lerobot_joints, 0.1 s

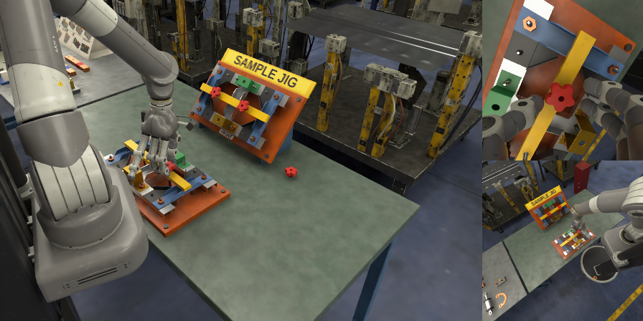R joints -97 33 -52 126 21 55 142, 295 303 121, -9 -10 -99, -72 -68 14, 50, tips 0 -38 176, 30 36 178, 0 35 178, -30 122 159. Torso joints 837. Base. Camera 105 -615 812, 35 72 -60, 90 -43 1
{"j1.pos": -97.3, "j2.pos": 32.5, "j3.pos": -52.4, "j4.pos": 126.4, "j5.pos": 21.2, "j6.pos": 54.9, "j7.pos": 142.0, "grip.pos": 33, "thumb_x.pos": 0.0, "thumb_y.pos": -38.2, "thumb_z.pos": 175.8, "index_x.pos": 30.3, "index_y.pos": 36.1, "index_z.pos": 178.2, "middle_x.pos": 0.0, "middle_y.pos": 35.0, "middle_z.pos": 177.7, "ring_x.pos": -30.3, "ring_y.pos": 122.4, "ring_z.pos": 159.1, "t1.pos": 837.2, "forward.pos": 0.0, "left.pos": 0.0, "turn_left.pos": 0.0}

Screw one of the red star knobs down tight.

{"j1.pos": -95.9, "j2.pos": 29.2, "j3.pos": -47.5, "j4.pos": 127.6, "j5.pos": 14.1, "j6.pos": 49.7, "j7.pos": 125.6, "grip.pos": 33, "thumb_x.pos": 0.0, "thumb_y.pos": -38.6, "thumb_z.pos": 175.6, "index_x.pos": 30.3, "index_y.pos": 36.2, "index_z.pos": 178.0, "middle_x.pos": 0.0, "middle_y.pos": 35.1, "middle_z.pos": 177.6, "ring_x.pos": -30.3, "ring_y.pos": 124.3, "ring_z.pos": 157.1, "t1.pos": 837.2, "forward.pos": 0.0, "left.pos": 0.0, "turn_left.pos": 0.0}
